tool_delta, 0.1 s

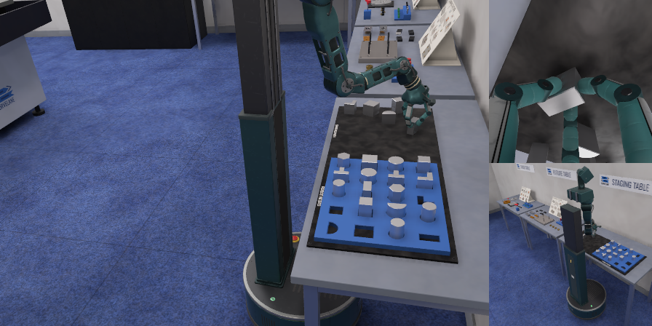R 583 831 1587, 0 100 0, -98 0 18, 24, tips 0 -21 151, 16 9 151, -19 11 151. Base. Camera 1708, -5 51 86, 100 10 0

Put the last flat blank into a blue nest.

R501500477500500500483t500513493i486492492m519489490 B500500500
